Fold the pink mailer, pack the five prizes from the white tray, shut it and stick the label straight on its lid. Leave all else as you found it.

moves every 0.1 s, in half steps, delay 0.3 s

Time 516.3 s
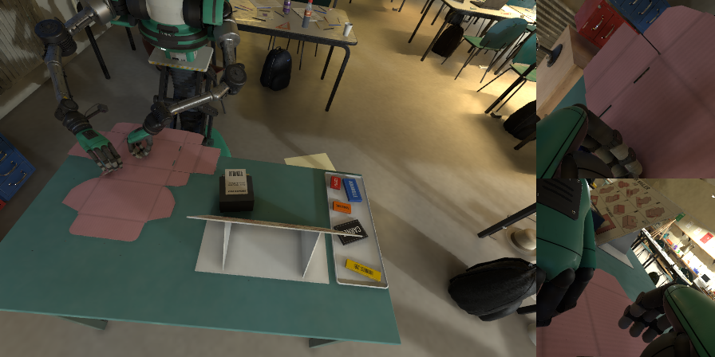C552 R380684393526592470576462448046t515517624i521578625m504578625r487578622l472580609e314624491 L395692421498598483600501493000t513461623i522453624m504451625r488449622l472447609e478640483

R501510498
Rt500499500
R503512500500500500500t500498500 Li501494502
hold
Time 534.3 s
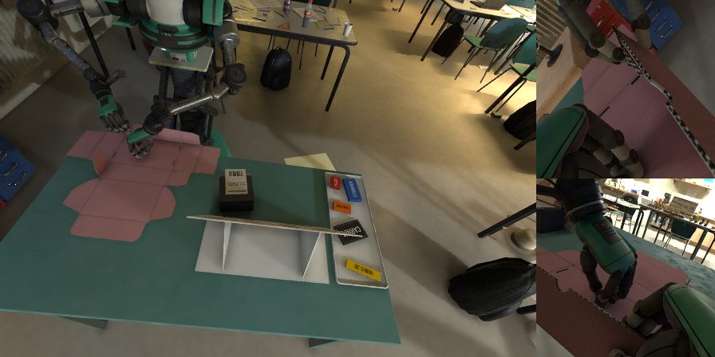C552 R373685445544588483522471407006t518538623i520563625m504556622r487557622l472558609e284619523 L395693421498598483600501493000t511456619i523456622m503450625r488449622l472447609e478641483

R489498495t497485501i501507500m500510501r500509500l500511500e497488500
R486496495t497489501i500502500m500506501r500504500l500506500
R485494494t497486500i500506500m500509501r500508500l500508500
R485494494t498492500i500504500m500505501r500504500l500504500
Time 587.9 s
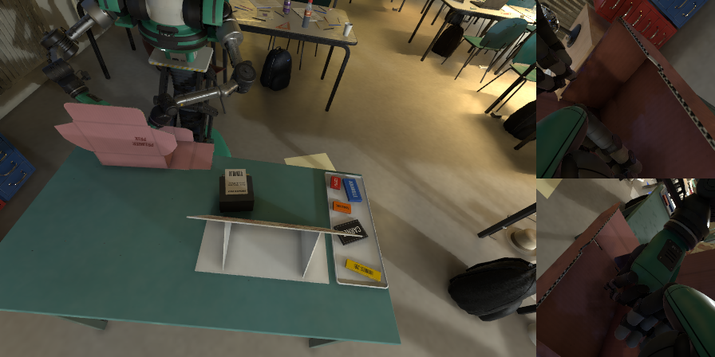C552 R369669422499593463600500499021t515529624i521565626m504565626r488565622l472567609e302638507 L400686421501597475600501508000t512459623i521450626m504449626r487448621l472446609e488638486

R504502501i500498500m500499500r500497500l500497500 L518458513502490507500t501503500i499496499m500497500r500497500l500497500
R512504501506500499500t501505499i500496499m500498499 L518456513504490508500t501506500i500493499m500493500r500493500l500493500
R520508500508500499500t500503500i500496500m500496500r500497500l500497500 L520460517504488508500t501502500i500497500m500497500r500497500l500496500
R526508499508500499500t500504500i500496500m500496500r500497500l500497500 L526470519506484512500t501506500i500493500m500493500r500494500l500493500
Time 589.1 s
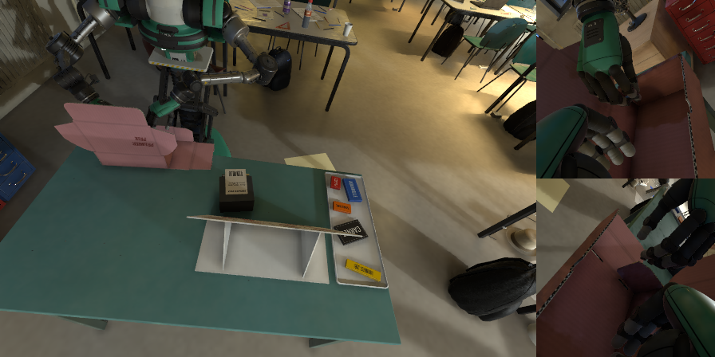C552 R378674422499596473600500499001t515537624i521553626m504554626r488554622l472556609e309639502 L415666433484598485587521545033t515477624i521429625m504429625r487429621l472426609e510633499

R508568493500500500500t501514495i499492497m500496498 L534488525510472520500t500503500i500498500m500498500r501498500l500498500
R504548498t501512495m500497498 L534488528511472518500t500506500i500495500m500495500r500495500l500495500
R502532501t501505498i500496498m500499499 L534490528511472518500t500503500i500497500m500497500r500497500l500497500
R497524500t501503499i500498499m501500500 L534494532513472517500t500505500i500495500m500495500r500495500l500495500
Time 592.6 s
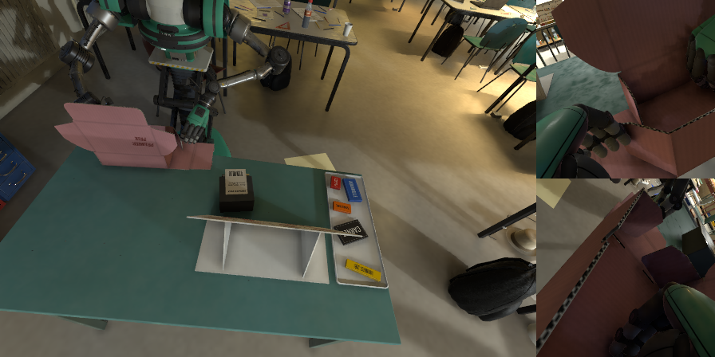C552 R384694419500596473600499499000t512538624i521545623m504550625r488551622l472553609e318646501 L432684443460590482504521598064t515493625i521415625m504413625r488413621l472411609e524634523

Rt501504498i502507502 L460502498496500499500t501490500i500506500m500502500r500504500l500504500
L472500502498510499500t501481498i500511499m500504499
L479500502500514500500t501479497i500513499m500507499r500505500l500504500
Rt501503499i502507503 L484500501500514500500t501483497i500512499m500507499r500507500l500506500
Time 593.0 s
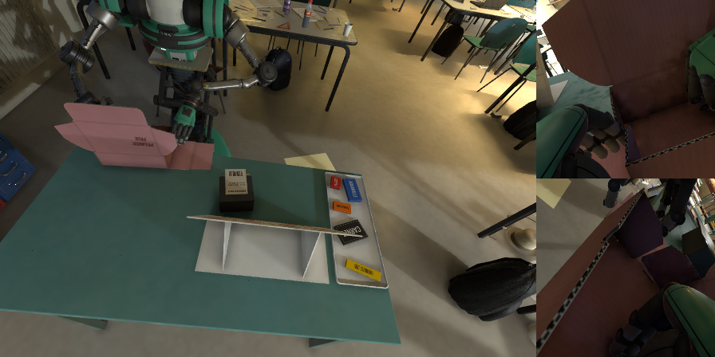C552 R384694419500596473600499499000t512538624i521545623m504550625r488551622l472553609e318646501 L421685440463588470492529595060t515490625i521416626m504414625r488415621l473413610e512650519

L487498498499512502500t503487498i500506499
L490496497499512502500t503492499i500501500m500501500
R496522505 L494496498500510500500t503487498i500506499m500506500r500505500l500505500
L497496498500510500500r500507500l500507500
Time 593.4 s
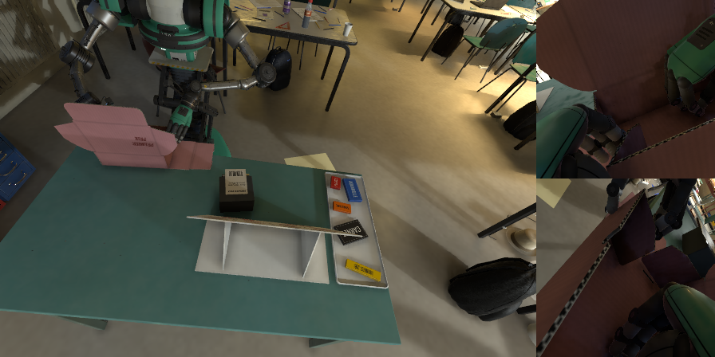C552 R384694419500596473600500499000t512538623i521545622m504550625r488551622l472553609e318646500 L417685441461588473499529596039t513478624i521427625m504421624r488420622l473419610e511651518

L497498498500510500500t503484497i500508499m500506500
L495496496499512502500t503481495i500507499m500504500
L495496496499510502500t504479493i500507498m500503499
L498496496500510500500
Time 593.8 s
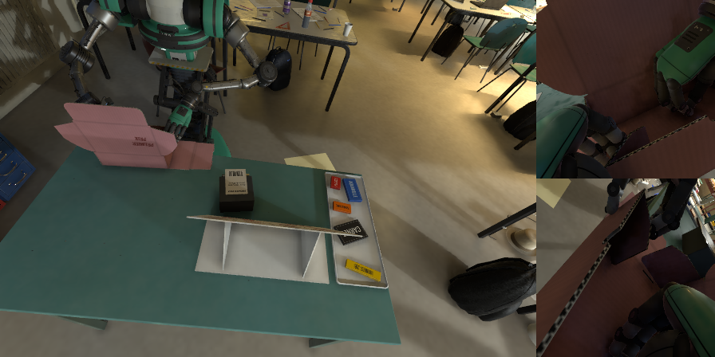C552 R384694419500596473600500499000t512538623i522545622m504549625r488551622l472553609e318646500 L416685441459588476507529595030t513475624i520432624m504428624r488429622l473427610e512649518

Ri502508503 L498496496500510500500t504478493i500510498m500506499r500503500l500503500
L498494496500510500500t503479493i500510498m500506499r500505500l500506500
L498492496499510502500t503479492i500509498m500506499r500506500l500506500
L501494496499512502500t502481492i500509497m500506499r500506500l500506500
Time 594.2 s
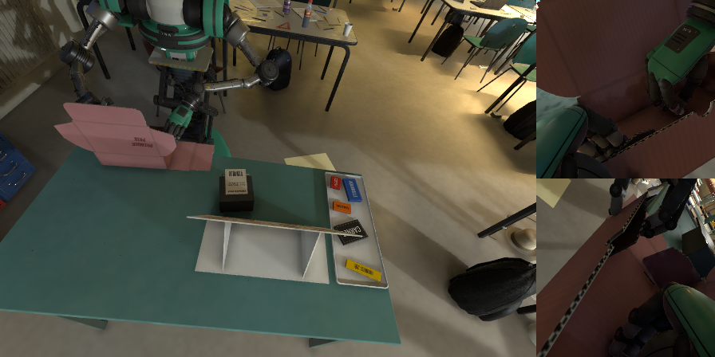C552 R384694419500596473600500499000t512538623i522545622m504549625r488551622l472553609e318646500 L415685442457588480514529595017t514467622i520438623m504431623r488430621l473428610e514647517

Rt502508497i501504502m501498499 L500494497499512502500i500510497r500505500l500505500
Rt503520493i500498500m501496498 L498492496500510500500t502481493i500511497m500504500r500504500
Rt505530486i499492497m501493496 L498492496500510500500t502481492i499513496r500503500l500503500
Rt506529487 Lt502479491i499514495m500503500r500503500l500503500
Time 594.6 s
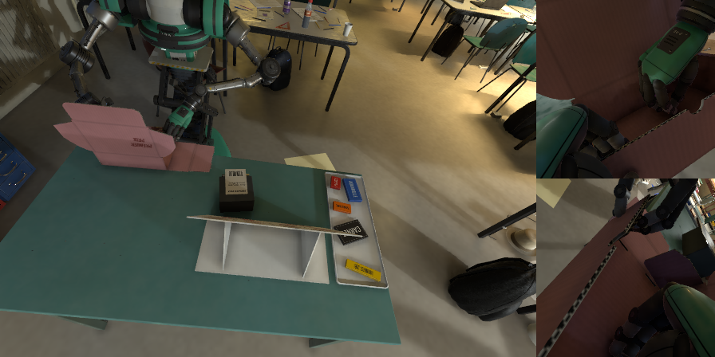C552 R384694419500596473600500499000t512538623i522545622m504549625r488551622l472553609e318646500 L415684442456588483521529593006t515462621i521441623m504440622r488438622l472436610e515645516

Lt501480492r500503500l500503500
Ri498497499 Lt500483494i500513496r500503500
Rt505523489 Lt501481492i500514495m500501500l500502500
Lt501479491i500516494m500502500
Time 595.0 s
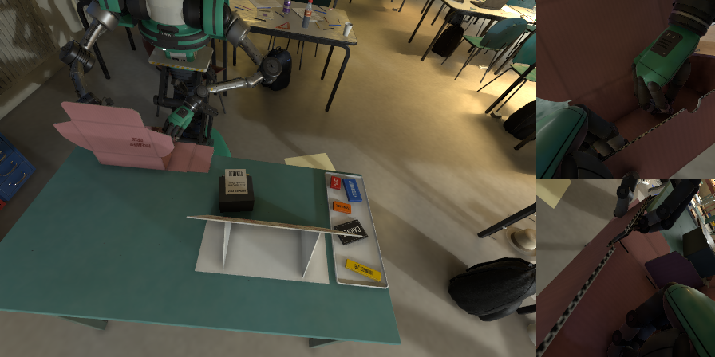C552 R384694419500596473600500500000t513547621i522541621m504551625r488551622l472553609e318646500 L415684442455588485526529592004t515461622i520441624m504443622r488442622l472440610e516643516

Rt505519491i498498499m500491496 Lt501477490i500517494m500503500r500502500l500502500
Rt503511495i499501501m500493497
Rt502503499i500505503m500496499 Lt501476490i500519493m500502500r500502500l500502500
Rt502497501i502509504m500498500 Lt501475489i499520492m500502499r500502500l500502500
Lm500503499r500502500
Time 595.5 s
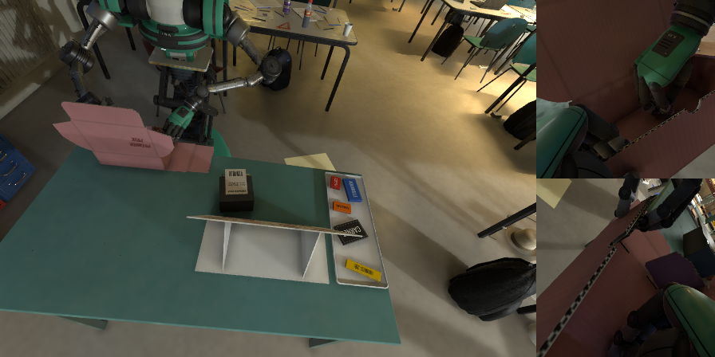C552 R384694420500596473600500500000t512548621i521541621m503552626r488551622l472553609e318646501 L415684442455588485526529592002t515461623i521441625m504446622r488445622l472443610e516642516

Rt502499500i503509504
hold
Rm500499500
Rt501500500i503510504
Ri504510504
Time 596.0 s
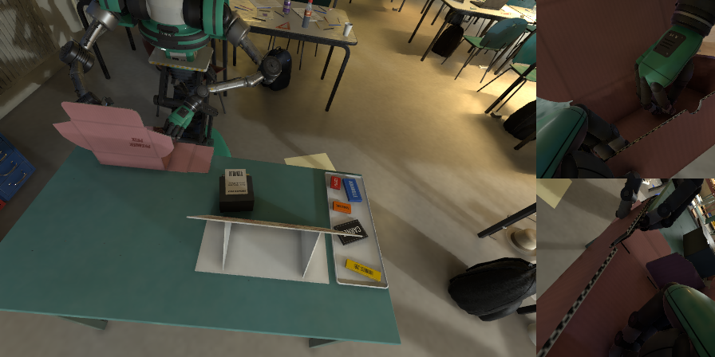C552 R384694420500596473600500500000t510544622i521541621m503552626r488551622l472553609e318646501 L415684442455588485526529592001t515461623i520441626m504448622r488448622l472445610e516642516

Lt500475488
Lt500481492i500515494m501501499
Lt500493498i500505499m500501500
Ri504510505 L500498497t500501500i500499500m500499500r500499500l500499500
Rt500499500 L501498496500502500500t500501500i500499500m499499500r500498500l500498500
L502500494t500498500i500501500m500500499r500499500l500499500
L502502494t500498499i500500499m500499500
Ri505511505 L502502494t500500499i500498500m500497501r500497500l500497500
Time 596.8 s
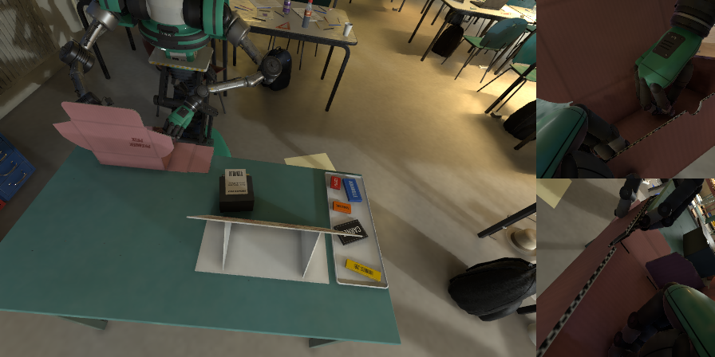C552 R384694420500596473600500500000t510544622i521541621m503552626r488551622l472553609e318646501 L415683442455588485526529592005t515464624i520440626m504447623r488447622l472445610e516642516

L503502492t500506499i500492499m500491502r500493499l499490500
L503502492t499503499i500497499m500495501r500492500l500492500
L505502494t498507500i501493499m500491502r500489500l501491500
L505500494r500493501
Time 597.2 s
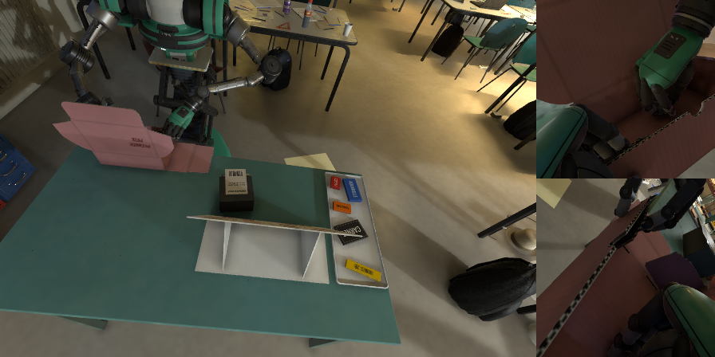C552 R384694419500596473600500500000t510543622i521540622m503552626r488551622l472553609e318646501 L415683441455588485527529592010t516466624i520438626m504445623r488445621l472442610e516642515

Rt500500499 L509496494t499510500i501491499m500491501r500491500l500492500
L511494495t500504501i501495500m500495501r500496500l500496500
Rt499499500 L514494495t500505500i500493500m500493500r500493500l500493499
L515494493i500495500
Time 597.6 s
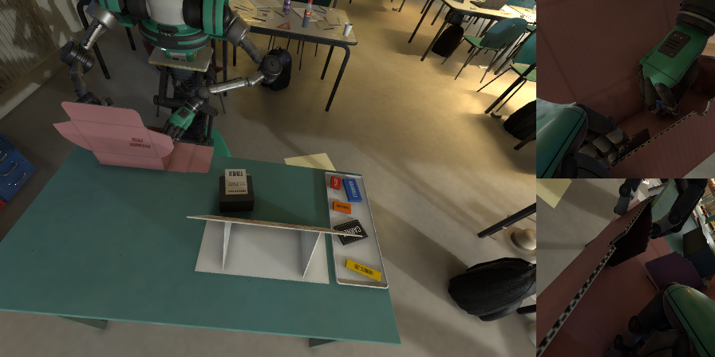C552 R384694419500596473600500500000t510543622i521540622m503552626r488551622l472553609e318646500 L416683440455588485527529592026t515474624i521430625m504435625r488434622l473432610e517641515

Ri506512504 L515494493t501505500i500495500m500494500r500494500l500494500
L514494495t501503500i500500501e510482500
L515494496500500500500t500505500i500499501m500494500r500495500l500495500
L517494497m500496500r500497500l500497500
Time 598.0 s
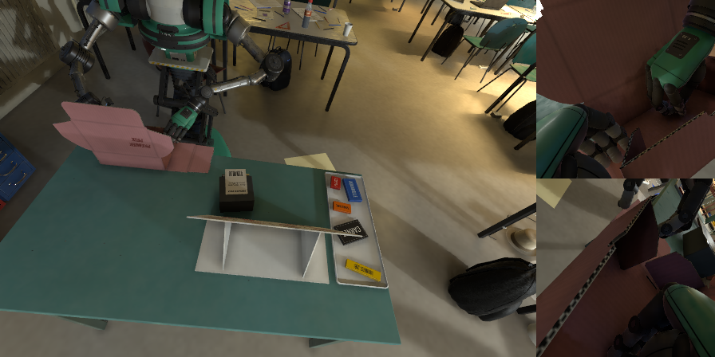C552 R384694419500596473600500500000t509542622i521540622m503552626r488551622l472553609e318646500 L419682439455588485527529592040t514480624i521422625m504427625r488426622l473424609e518639516

L524492508t500506500i500497500m500495500r500495500l500495500
L530490520t500503500i500499500m501498500r500498500l500498500
L537490527t500506500i500495500m501495500r500494500l500495500
L540490527500500500500t500502500i500498500m500498500r500498500l500498500
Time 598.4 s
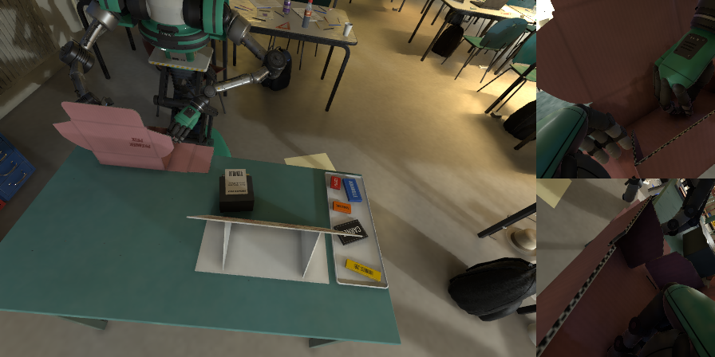C552 R384694419500596473600500500000t509542622i521540622m503552626r488551622l472553609e318646500 L423680439455588485527529592049t515485624i521420626m503421625r488421622l472418609e520636516

L540496527496498499500t500505500i500495500m500495500r500495500l501498500
L538506525488496499500t500502500i500499500m500498500r500498500l500499500
L532522524481494499500t500504500i500497500m500496500r500496500l500496500
L526532522475492497500t501500500i499500500m499500500r500499500l500499500e506516546
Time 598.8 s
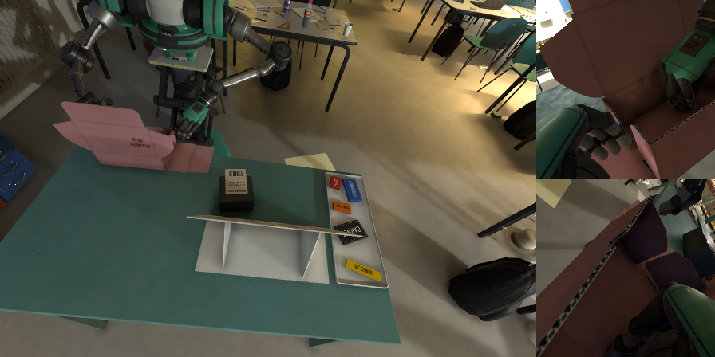C552 R384694419500596473600500500000t509542622i522540622m503552626r488551622l473553609e318646500 L431678445455588484526530592058t515490624i521416626m504417625r488416622l472414609e526628522

L526540522471488496500t500502500i500497500m500498500r500498500l500499500e501530550
L529544521466486495500t500502500i500498500m500498500l500499500
L529544521464488496500i500498500r500498500l500498499
L531546522464488496500t500502500
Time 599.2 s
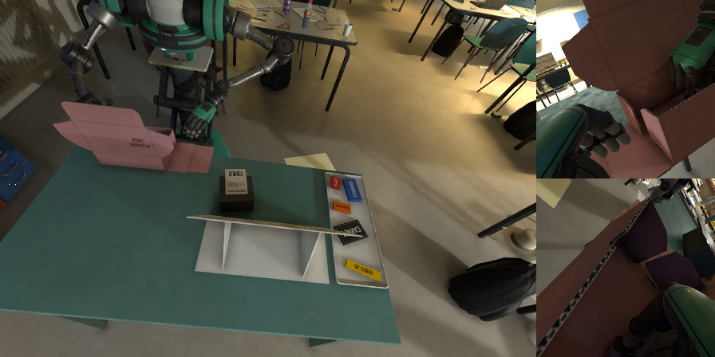C552 R384694419500596473600500500000t509542622i521540622m503552626r488551622l472553609e318646500 L437682449457585469522543587063t515492624i521414626m504414625r487413622l473411609e529626531

L532548521464486496500i500499500m500499500r500498500l500498499e476554560
L532550521462484497500m500499500r500499500e473552550
L531550522461486496500t500502500i500498500m500498500r500499500
L531548522462486495500t500501500r500499500
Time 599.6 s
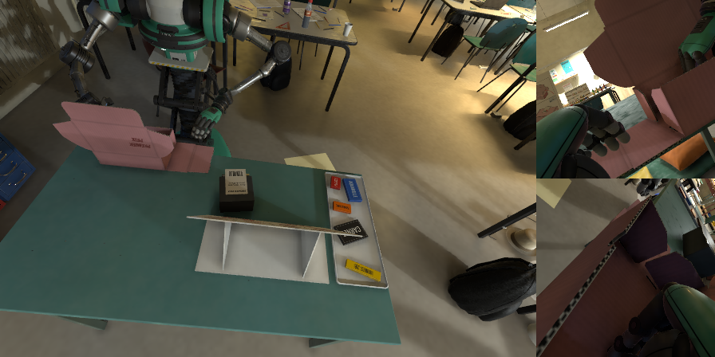C552 R384694419500596473600500500000t509542622i522540622m503552626r488551622l472553609e318646500 L444691453464575445516564575068t515495624i521412626m504412625r487411622l473412610e528634543

L529548521464486496500t500502500l499495499
L529548521464488496500t500501500m500499500r500499500
L527556510471490496500
L527570490481494499500
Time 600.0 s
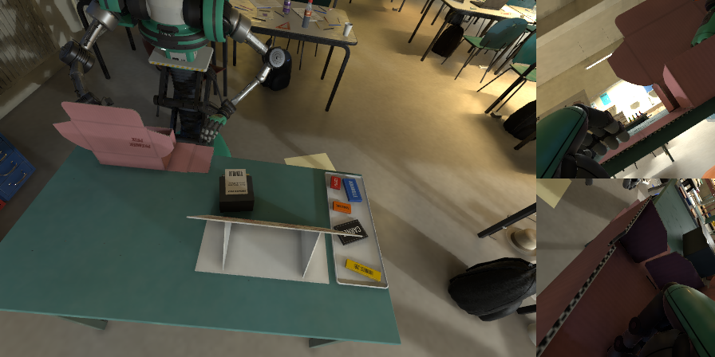C552 R384694419500596473600500500000t509542622i522540622m503552626r488551622l472553609e318646501 L452700457473558423511582557071t515496624i521410626m504410625r487410622l473412609e522644552

L522564469491496499500
L513538455
L504514446
L502504442
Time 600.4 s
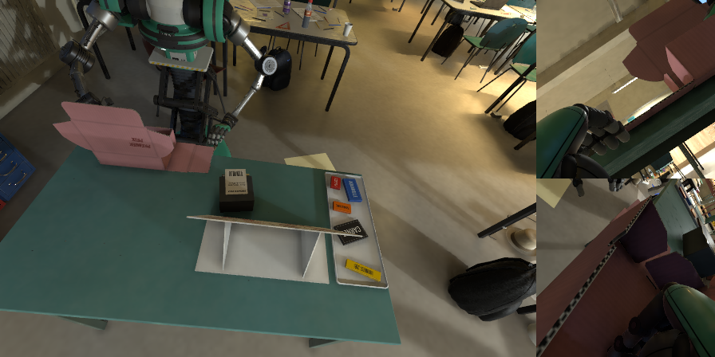C552 R384694419500596473600500500000t509542622i522540622m503552626r488551622l472553609e318646500 L458712457478542412509591541072t515497624i521410626m504409625r487409622l472407608e514655553

L501500454
hold
Ri505512505 L499500494
hold
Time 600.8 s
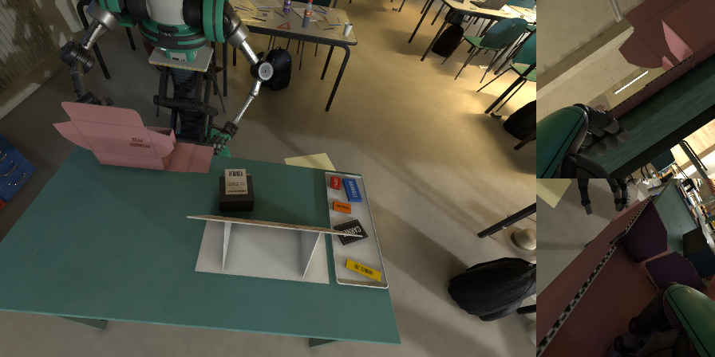C552 R384694419500596473600500500000t509542622i522540622m503552626r488551622l472553609e318646501 L459715446479542412510591541072t515497624i521410626m504409625r487409622l472407608e509660547

hold
hold
Rm501499499
L500504500
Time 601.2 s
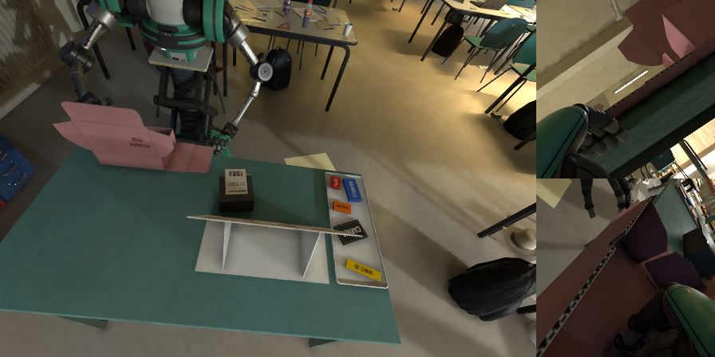C552 R384694420500596473600500500000t509542622i522540622m503552626r488551622l472553609e318646501 L459715445479542412510591541072t515497624i521410626m504409625r487409622l472407608e509660545

hold
L500502500
hold
hold
R495522504 L504474481503508500500i500499500
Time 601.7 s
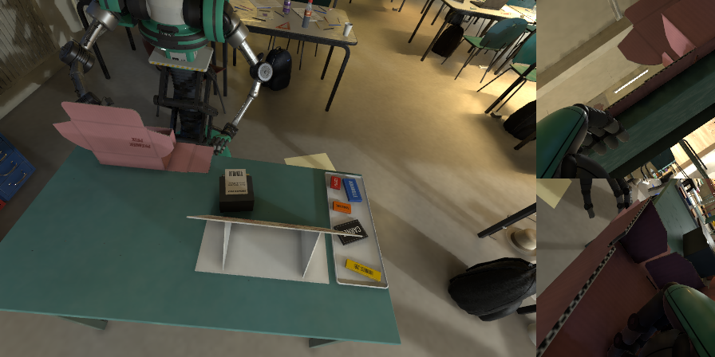C552 R384694420500596473600500500000t509542622i522540622m503552626r488551622l472553609e318646500 L459715445479542412510591541072t515497624i521410626m504409625r487409622l472407608e508660545

L508446466506514502500t500502500i500498500m500498500r500498500l500499500
R496524502m500498499 L507428470514514508500
L495426489519510514500t500502500i500498500m500497500r500498500l500498499
R493522502 L482424501522504521500t500502500i500498500m500497500r500498500
L468428504522500524500t500502500i500497500m500497500r500498500l500498499e524466518
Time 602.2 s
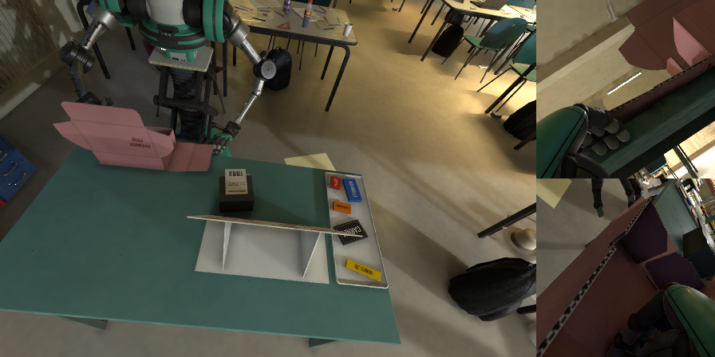C552 R384694420500596473600500500000t509542622i521540621m503552626r488551622l472553609e318646500 L460708441473544414511590543074t515498624i521409626m504409625r487408622l472406608e512657544

L460430503523498526500t500503500i500496499m500497500r500497500l500496498
L458434504522498528500t500503500i500496499
L450442503519496529500t500503500i500494499m500498500r500497500l499495498
L442448502514494528500l499495498
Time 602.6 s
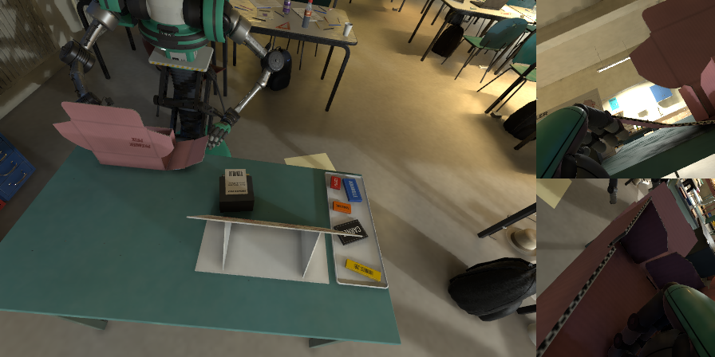C552 R384694420500596473600500500000t509542622i521540621m503552626r488551622l472553609e318646500 L455693442464553423500582557079t515500624i521407626m504405625r487406622l473407608e521646545

L436454503513492527500t500503500i501494500m500497500r500497500l499495498
L434456502514492525500
L432462502511494523500t500503500i501496500m500497500r500497500l500498499e468542494
L427468501507494518500l500498499
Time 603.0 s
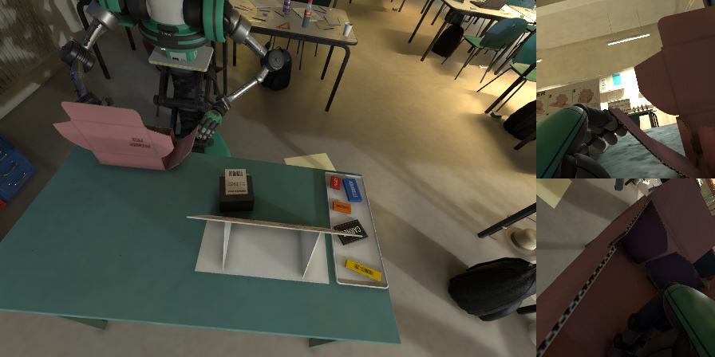C552 R384694420500596473600500500000t509542622i521540621m503552626r488551622l472553609e318646500 L444681443455554429482572566087t515504624i521401625m504403625r487402622l472403606e521647548

L424476502505496511500
L426480500502498507500
L451490499
hold
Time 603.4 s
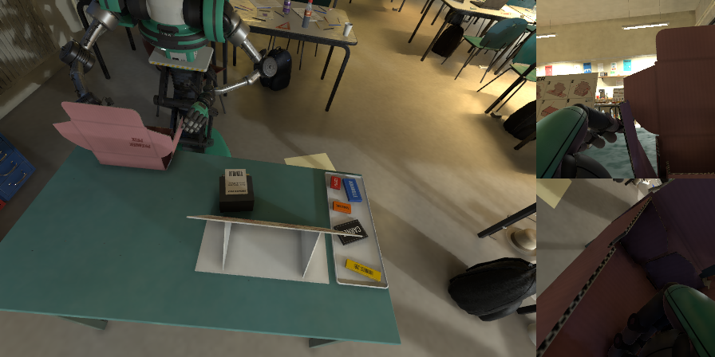C552 R384694420500596473600500500000t509542622i521540621m503552626r488551622l472553609e318646500 L430674444451552430468564570094t515507624i521396625m504400625r487399622l472400605e513656548

Li501501500
hold
Li501503500
Li500504500
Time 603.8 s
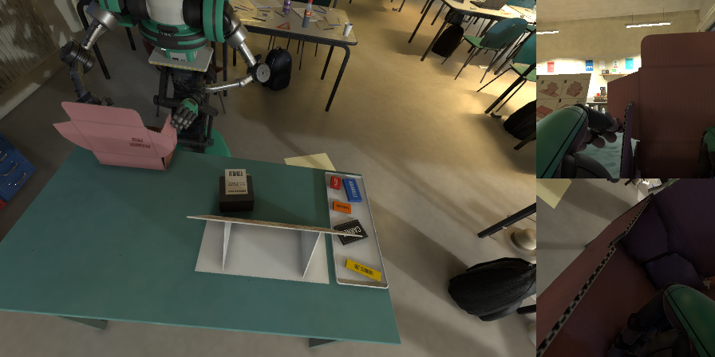C552 R384694420500596473600500500000t509542622i521540621m503552626r488551622l472553609e318646500 L422671445450551430466563570094t515507624i521396625m504400625r487399622l472399604e505663546

L498502489496502499500t500498501i500503501r500502500l500502501
L498502472486502499500t501492501i500505501m500502500e492506487
Rt500501500 L496502465479506495500t501484502i500508502m500504500r500505500l500504502e493506482
L492504474479512487500t501475501i500513502m500507500
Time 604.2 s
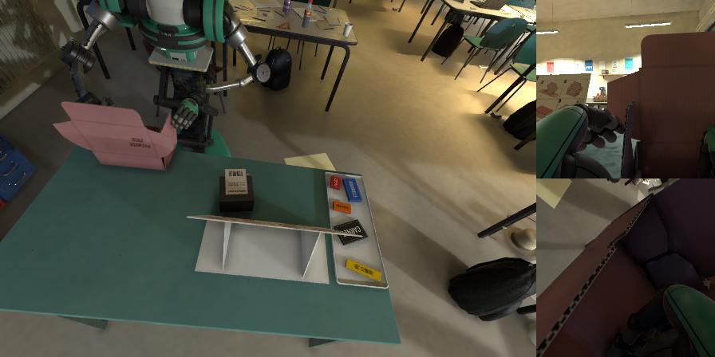C552 R384694420500596473600500500000t509542622i521540621m503552626r488551622l472553609e318646500 L422671445450551430466563570093t515507624i521399625m504400625r487399622l472399604e506663546

L489504485483518480500t500479500i500512502m500507500r500505500l500503502
L488504486485518477500t501478498i500513501m500508500r500504500l500503501
L487502481490518476500t500488499i500506500m500503500
Ri505511505 L484502481498520476500t500493499i500504499m500503500r500505500l500504502
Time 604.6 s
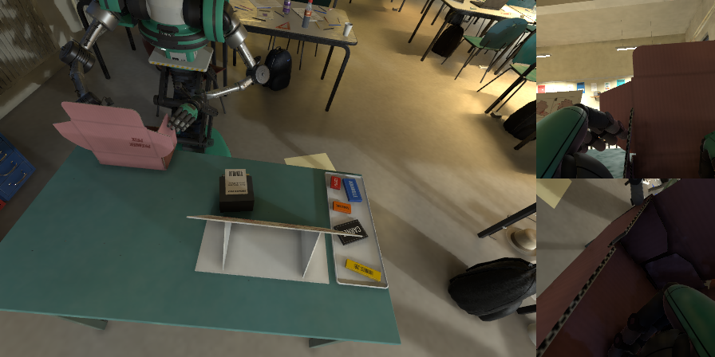C552 R384694420500596473600500500000t509542622i521540621m503552626r488551622l472553609e318646500 L421672439448544427474574562067t516489626i521408627m504405625r487404622l472404606e504664543

Ri505512505 L483500483506520475500t500501499i500501499m500501500r500505500l501504502
Rm500499500 L482502484514518473500t500507499i501498499m500499500
Rt501500500 L481502486519516474500
L484504488521510471500t500506500m500499500
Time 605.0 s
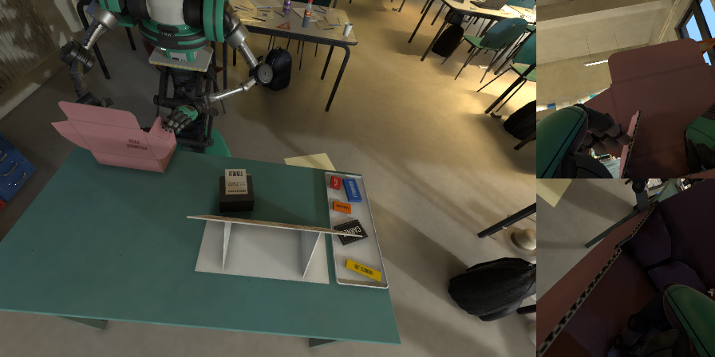C552 R384694419500596473600500499000t509542622i521539621m503552626r488551622l472553609e318646500 L418672437447550432496579561057t515484626i520414627m504411625r487410622l472408608e508660538

L487506491521508468500t500505500m500502500
L488508493521510468500i501501500r500499500l499498500
L488510493520516473500m500501500
L488508493516524477500
